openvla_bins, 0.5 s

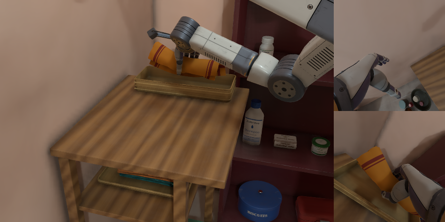R 51 -154 1236, -3 74 67, 17 -66 73, 31, tips 20 20 124, 21 67 125, 4 64 125, -13 63 123, -28 67 109. L -142 -303 643, 1 88 47, 95 13 -27, 96, tips 15 12 123, 21 -106 124, 4 -106 125, -13 -107 122, -28 -104 102. Camera 538, -1 -88 -47

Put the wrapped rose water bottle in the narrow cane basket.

128 148 139 111 126 132 41 128 125 130 128 130 129 128 129 129 128 128 128 128 128 128 128 128 128 128 128 128 255 128 128 128 128 128 128 128 128 128 128 128 128 128 128 128
